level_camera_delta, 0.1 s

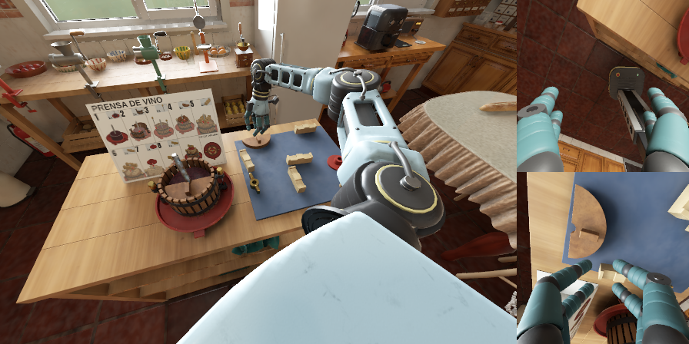R -12 457 580, -14 98 -12, 58 -2 -81, 26, tips 18 -21 131, 19 21 131, -19 21 131, -19 -21 131. L -412 240 -91, 0 100 0, 72 0 69, 112, tips 19 66 131, 19 -66 131, -19 -66 131, -19 66 131. Base. Head -44 52. Camera 584, 0 79 61, 100 0 0

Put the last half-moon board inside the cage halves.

R506516520502565499499t500501500i500500500r500500500 L500500500 B500500500
